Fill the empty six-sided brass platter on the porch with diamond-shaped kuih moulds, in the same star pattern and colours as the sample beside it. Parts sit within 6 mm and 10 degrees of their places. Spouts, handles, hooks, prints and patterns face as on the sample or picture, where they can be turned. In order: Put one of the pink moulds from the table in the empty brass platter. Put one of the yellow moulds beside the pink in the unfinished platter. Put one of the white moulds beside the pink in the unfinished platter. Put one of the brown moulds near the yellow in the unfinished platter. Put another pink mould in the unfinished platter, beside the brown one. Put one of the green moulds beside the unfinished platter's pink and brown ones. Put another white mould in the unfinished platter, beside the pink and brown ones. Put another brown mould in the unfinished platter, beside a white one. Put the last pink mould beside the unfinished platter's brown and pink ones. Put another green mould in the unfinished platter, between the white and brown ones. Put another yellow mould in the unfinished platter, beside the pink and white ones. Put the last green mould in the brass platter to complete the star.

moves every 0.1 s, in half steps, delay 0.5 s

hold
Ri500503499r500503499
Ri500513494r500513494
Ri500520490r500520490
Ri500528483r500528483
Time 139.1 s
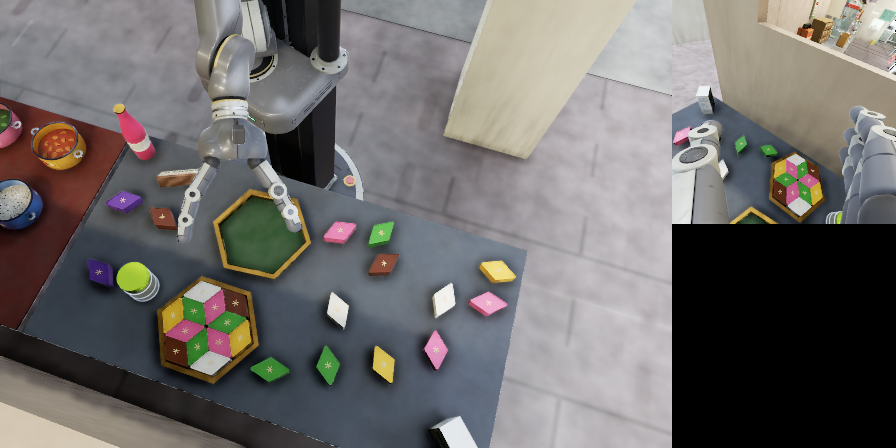C567 R459696333509542410403483483152t500408676i530590678m500590678r470590678e441621482

Ri500522485r500522485
Ri500512491r500512491
Ri500506495r500506495
Ri500503497r500503497
hold
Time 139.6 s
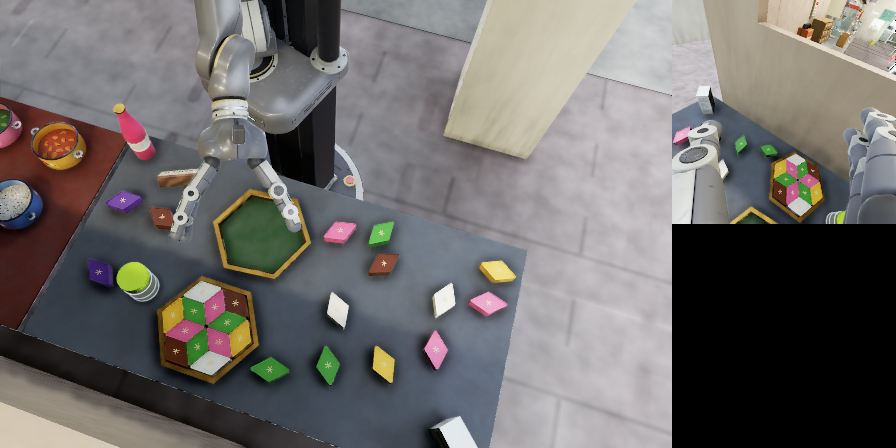C567 R459696333509542410403483483152t500408676i530605671m500590678r470605671e441621482

R500496500i500503498r500503498
R500488500i500504496r500504496e500488500
R500478500i500503497r500503497e501476498
R500468500i500501499r500501499e499464498
R500460500e499460502
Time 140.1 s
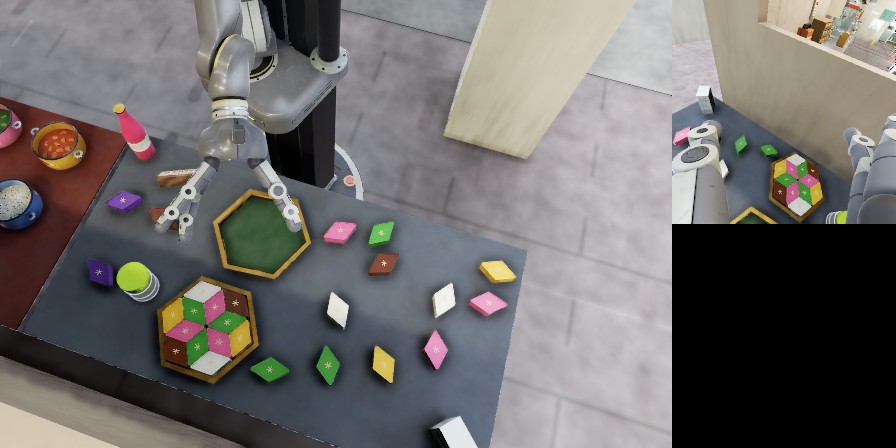C567 R459696333509542410403483483152t500407676i530623659m500590678r470623659e441621482

R500450500e502460507
R499450502e502462507
R499456502e501460502
R498460499e501458498
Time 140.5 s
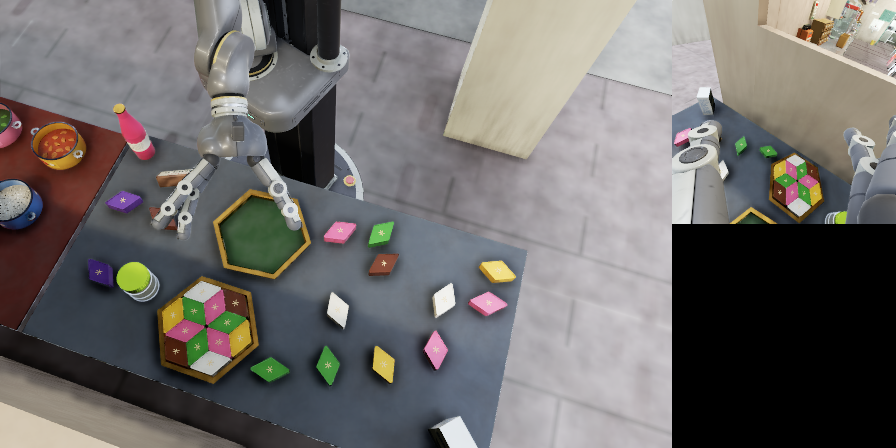C567 R459693333509542410403483483152t500407676i530625657m500590678r470625657e441618483

R501460498e499458498
R500458500e500460500
R500458500e502460501
R500460500e500460500
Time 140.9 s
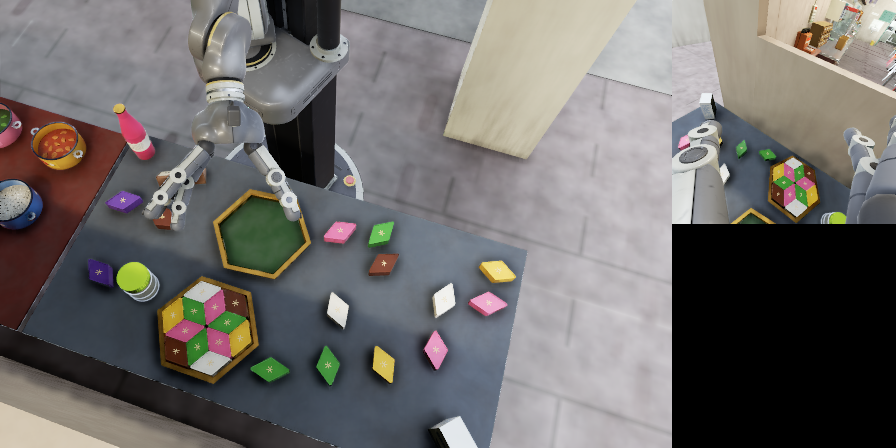C567 R459683333509542410403483483152t500407676i530625657m500590678r470625657e441610483

R500462500e498460499
R500460500e500460500
R500458500e500460500
R500460500e500460500
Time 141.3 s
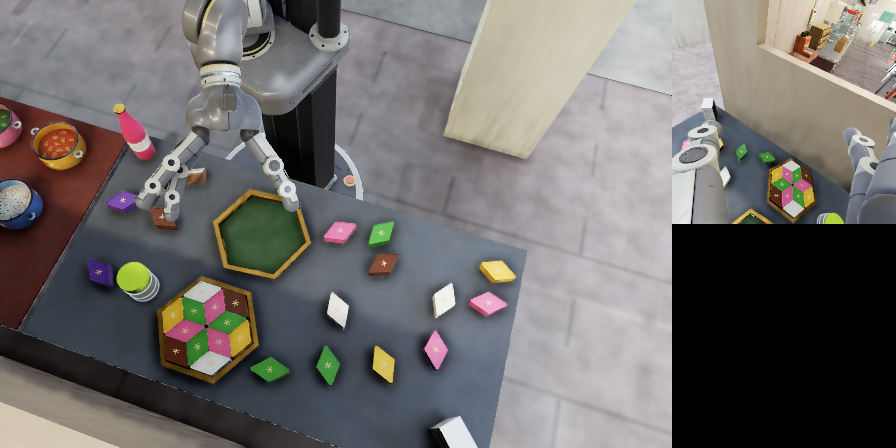C567 R459673333509542410403483483152t500407676i530625657m500590678r470625657e441601483

R500462500e500460500
R500462500e500460500
R500460500e500460500
R500460500e500460500
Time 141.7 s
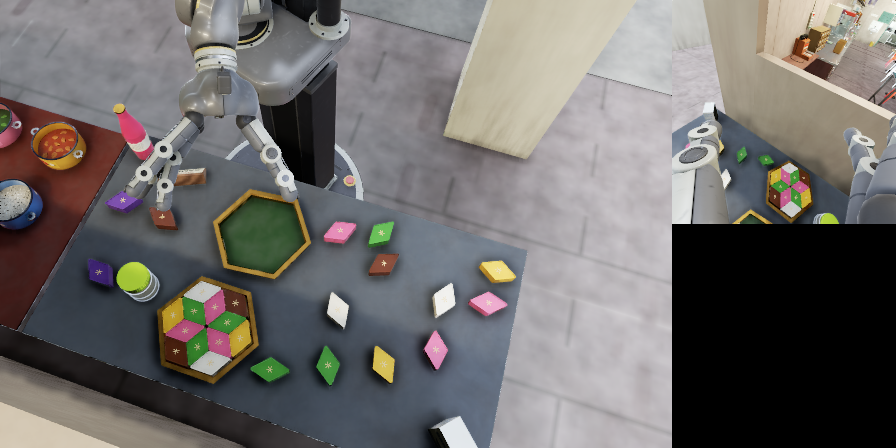C567 R459665333509542410403483483152t500407676i530625657m500590678r470625657e441592483

R500462500e498460499
R500470500e497460495
R500480500e498466493
Re499482496
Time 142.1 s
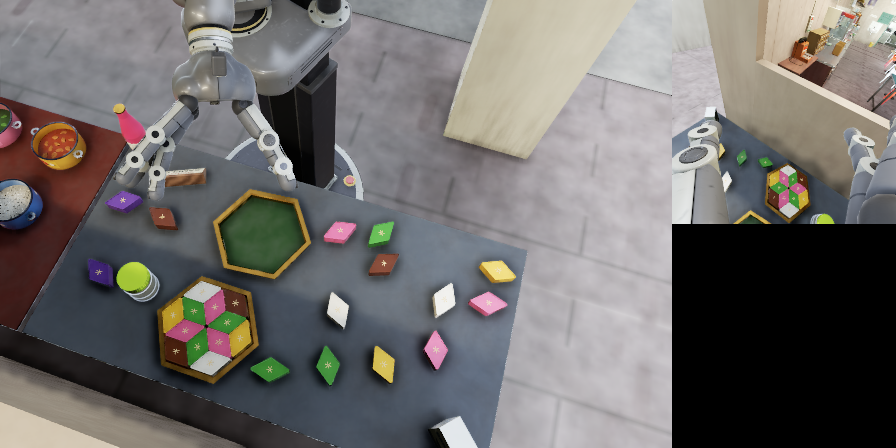C567 R459656333509542410403483483152t500407676i530625657m500590678r470625657e441583483

hold
hold
hold
hold
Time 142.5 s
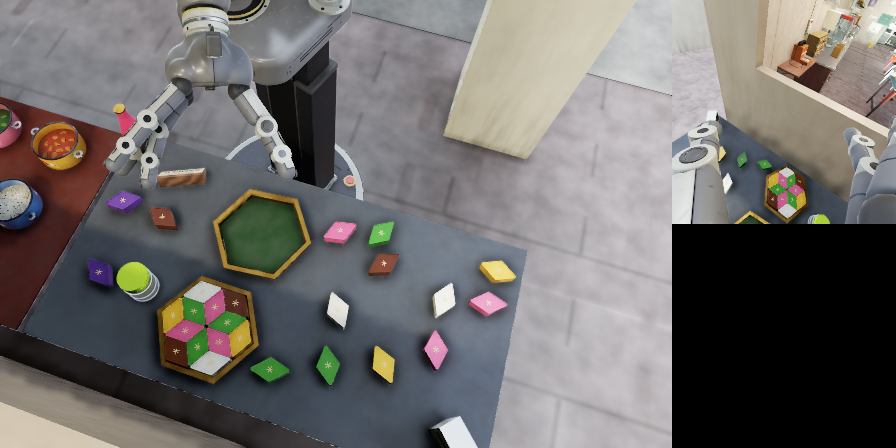C567 R459648333509542410403483483152t500407676i530625657m500590678r470625657e441574483

R508508500500498500500t500503500m500497500
R523522500502496501500t500512500m500489500
R542542499504494501500m500488500
R559558498504492501500t500510499m500489499
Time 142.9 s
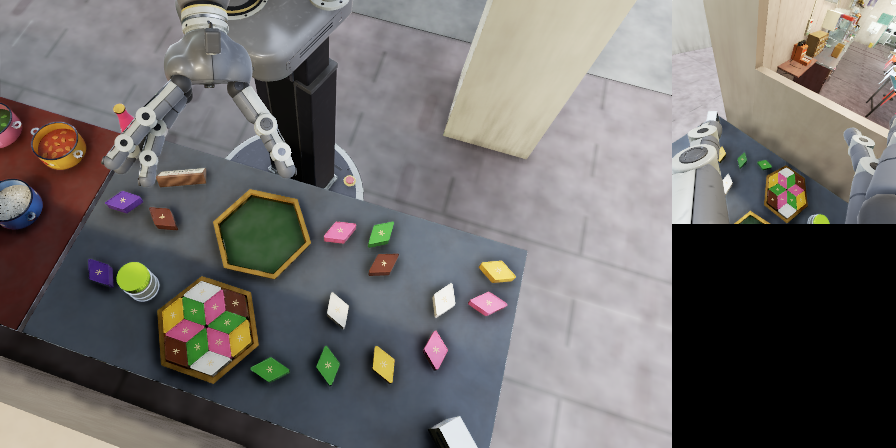C567 R459647333509542410403483483152t500407676i530625657m500590678r470625657e441572482

R571568497504490501500t500508499m500490499
R577574499506488500500t500507500m500489500
R577576499506488500500t500507500m500488500
R577574499504488501500t500507500m500488500
